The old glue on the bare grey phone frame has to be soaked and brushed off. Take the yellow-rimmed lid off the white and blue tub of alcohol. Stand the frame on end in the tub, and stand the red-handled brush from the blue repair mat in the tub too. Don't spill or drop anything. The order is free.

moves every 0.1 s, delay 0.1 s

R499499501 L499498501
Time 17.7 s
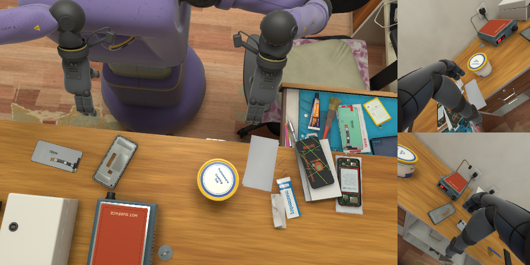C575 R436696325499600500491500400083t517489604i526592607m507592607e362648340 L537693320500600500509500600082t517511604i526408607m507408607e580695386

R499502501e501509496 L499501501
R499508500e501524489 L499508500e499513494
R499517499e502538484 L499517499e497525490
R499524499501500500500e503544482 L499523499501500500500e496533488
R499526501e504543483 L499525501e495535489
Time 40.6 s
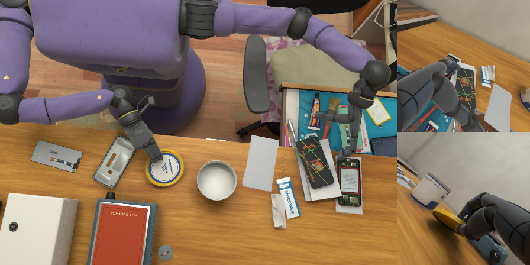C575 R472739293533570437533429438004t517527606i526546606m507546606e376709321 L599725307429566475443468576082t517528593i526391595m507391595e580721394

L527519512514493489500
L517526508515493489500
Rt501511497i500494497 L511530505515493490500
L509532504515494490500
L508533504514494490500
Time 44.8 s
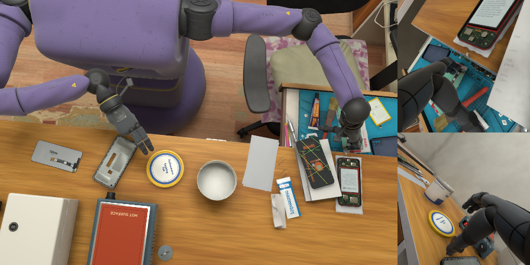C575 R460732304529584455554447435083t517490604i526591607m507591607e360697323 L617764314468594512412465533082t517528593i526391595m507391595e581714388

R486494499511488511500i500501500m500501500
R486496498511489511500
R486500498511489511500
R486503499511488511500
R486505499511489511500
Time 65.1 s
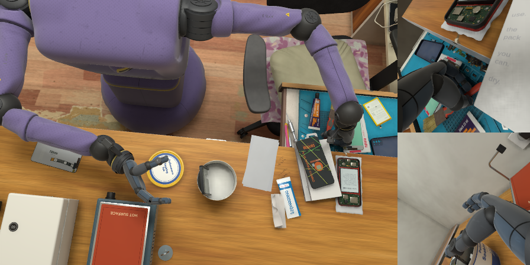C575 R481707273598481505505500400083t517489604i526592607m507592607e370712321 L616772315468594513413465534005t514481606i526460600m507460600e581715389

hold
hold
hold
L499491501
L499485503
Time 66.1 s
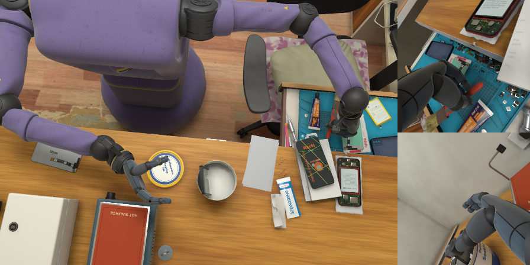C575 R481707273598481505505500400083t517489604i526592607m507592607e370712321 L615759323467594510413465535005t514481606i526460600m507460600e580718397

L473462497488502506500
L468461488486502508500
L467462485486502509500
L466463484485502508500
L465463484485502508500
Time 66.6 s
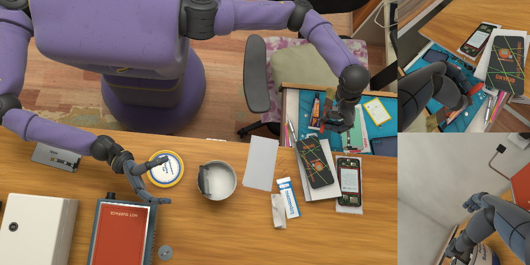C575 R481707273598481505505500400083t517489604i526592607m507592607e370712321 L599739317455588489419464547005t514481606i526460600m507460600e579722400

L465463484485502509500
L465464484484502509500e501499495
L465465483484502508500
L464467483484502508500
L464468483484502509500
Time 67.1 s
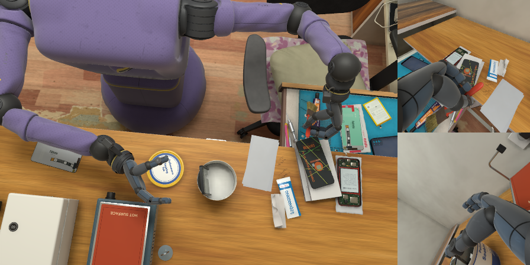C575 R481707273598481505505500400083t517489604i526592607m507592607e370712321 L580721307441574467426468560005t514481606i526460600m507460600e578724399

L464469483484503509500
L464471483484503509500
L464473483484502509500
L464475483484502509500
L464476483484502509500
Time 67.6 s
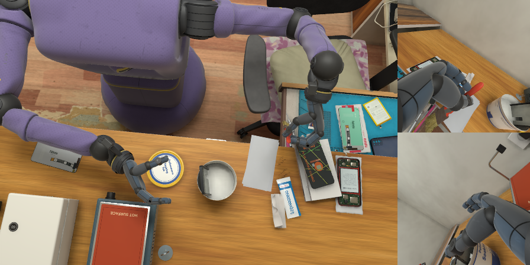C575 R481707273598481505505500400083t517489604i526592607m507592607e370712321 L561706297429551451434476571005t514481606i526460600m507460600e578726395

L464478483484502509500
L464479483484502508500e502496495
L464480483484502508500
L463481483484502509500
L464482482484502509500
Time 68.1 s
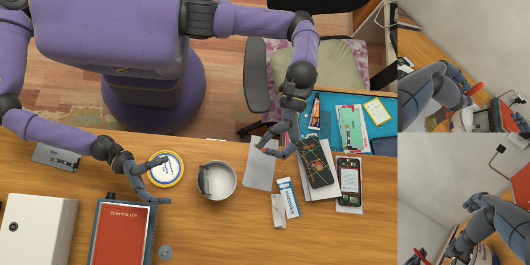C575 R481707273598481505505500400083t517489604i526592607m507592607e370712321 L541695287421523443440488579005t514481606i526460600m507460600e579724391

L466483483484502508500
L469484485486502507500
L473486487488502507500
L477488490490501506500
L482490493492501504500
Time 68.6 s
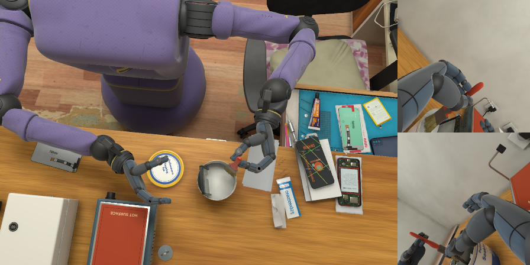C575 R481707273598481505505500400083t517489604i526592607m507592607e370712321 L526687278418499443443500582005t514481606i526460600m507460600e580718383

L489493497495500502500
hold
L500498501
hold
hold
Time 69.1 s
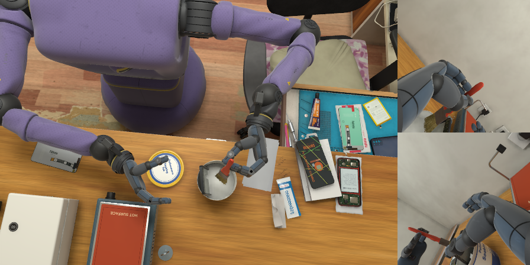C575 R481707273598481505505500400083t517489604i526592607m507592607e370712321 L523685277418495443443502582005t514481606i526460600m507460600e580717381

hold
L500507503500501501500
L501516505
L501524506499500502500e498515509
L501528506498500502500
L502532507498500502500
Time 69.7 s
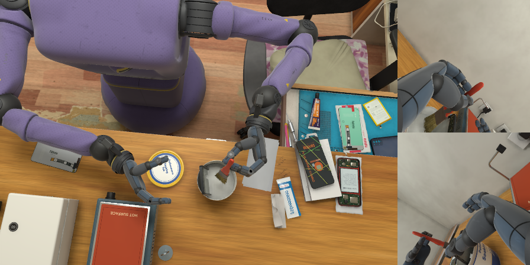C575 R481707273598481505505500400083t517489604i526592607m507592607e370712321 L524694278418493444444501583005t514481606i526460600m507460600e579724385

L504533509497500503500
L503532509497501503500
L502529508497501502500
L502524506498500501500
L502519505498500501500
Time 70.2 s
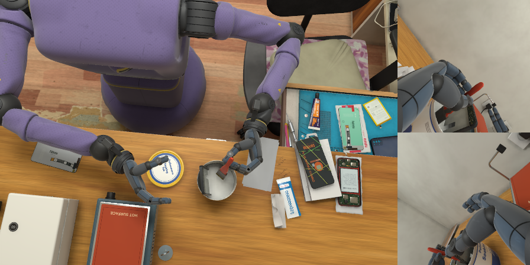C575 R481707273598481505505500400083t517489604i526592607m507592607e370712321 L526711282418486445444503583005t514481606i526460600m507460600e574740393

L501514504
L501509504499500501500
L500504503
hold
hold
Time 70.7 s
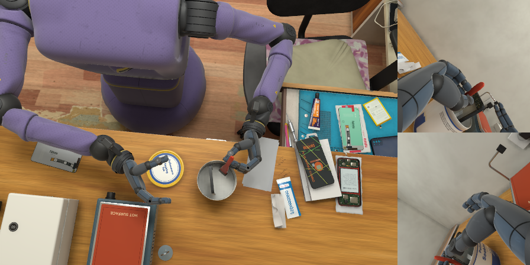C575 R481707273598481505505500400083t517489604i526592607m507592607e370712321 L526717283418484445444504583005t515481606i526460600m507460600e571744395

hold
hold
hold
hold
hold
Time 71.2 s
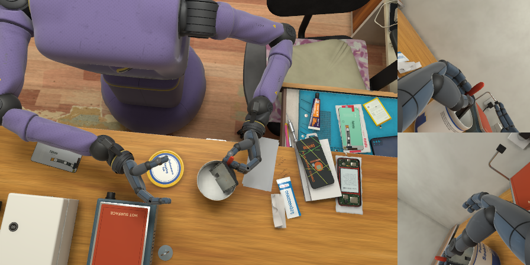C575 R481707273598481505505500400083t517489604i526592607m507592607e370712321 L526717283418484445444504583005t515481606i526460600m507460600e571744395

Lt501488498
Lt501495499i500502499m500502499
Lt500501500i500499500m500499500
L500498501t500502499i500497500m500497500
Lt500504500i500495501m500495501
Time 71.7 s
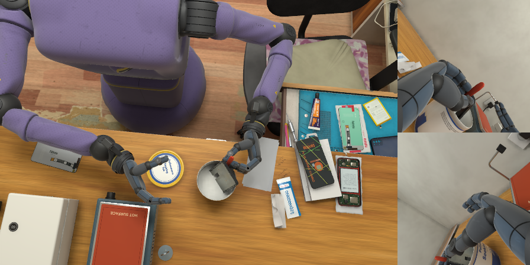C575 R481707273598481505505500400083t517489604i526592607m507592607e370712321 L526717283418484445444504583007t515482606i526459600m507459600e571744395

Lt501510499i500482504m500482504
Lt501513499i500475505m500479505
Lt501508500i500478504m500479504
Li500486502m500486502
Lt501500500i500492501m500492501
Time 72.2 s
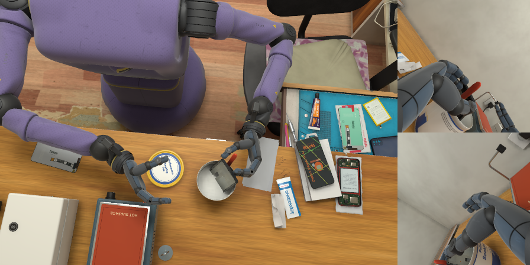C575 R481707273598481505505500400083t517489604i526592607m507592607e370712321 L526717283418484445444504583044t516494606i526434606m507434606e571744395

Lt501497500
hold
Li500499500m500499500
hold
hold
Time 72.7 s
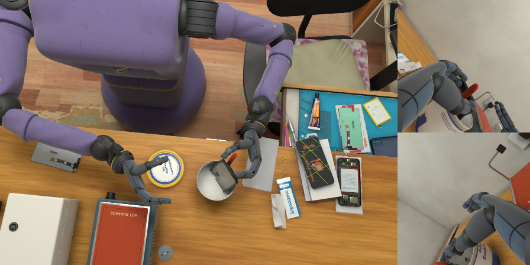C575 R481707273598481505505500400083t517489604i526592607m507592607e370712321 L526717283418484445444504583047t517492606i526429606m507429606e571744395

L500499502
hold
L500498502
L500498502
L503498504
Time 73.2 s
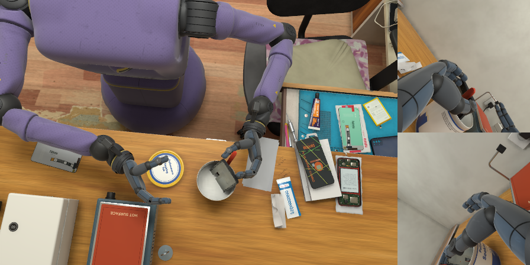C575 R481707273598481505505500400083t517489604i526592607m507592607e370712321 L527717283418484445444504583048t517492606i526428606m507428606e571743395

L507497507
L513496511
L518494514
L522488517
L524482519
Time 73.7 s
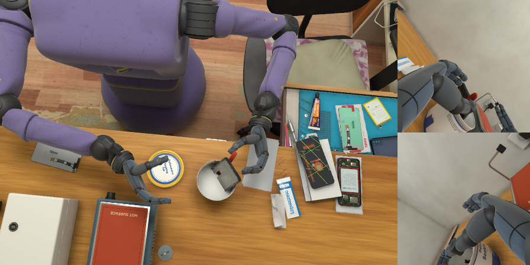C575 R481707273598481505505500400083t517489604i526592607m507592607e370712321 L534716288418484445444504583047t517492606i526428606m507428606e574735404

L523478518
L521476517
L518478515
L515481512
L509487507
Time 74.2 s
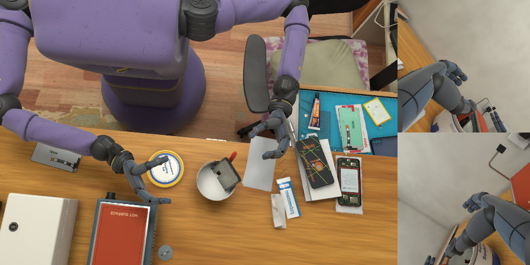C575 R481707273598481505505500400083t517489604i526592607m507592607e370712321 L545705296418484445444504583047t517492606i526428606m507428606e576719414

hold
L500498502
hold
hold
hold
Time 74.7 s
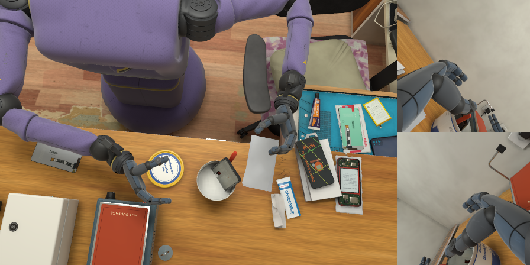C575 R481707273598481505505500400083t517489604i526592607m507592607e370712321 L547703297418484445444504583047t517492606i526428606m507428606e576717414

hold
hold
hold
hold
hold
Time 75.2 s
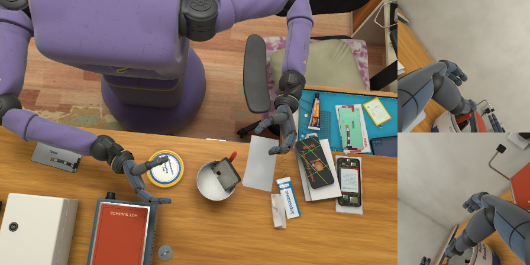C575 R481707273598481505505500400083t517489604i526592607m507592607e370712321 L547703297418484445444504583047t517492606i526428606m507428606e576718414

hold
hold
hold
hold
hold
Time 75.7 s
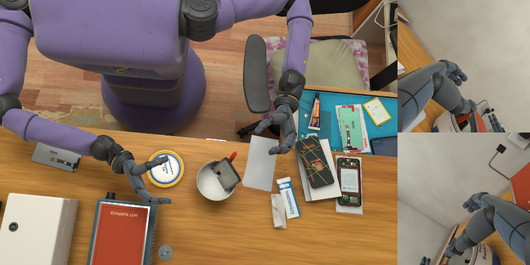C575 R481707273598481505505500400083t517489604i526592607m507592607e370712321 L547703297418484445444504583047t517492606i526428606m507428606e576718414

done
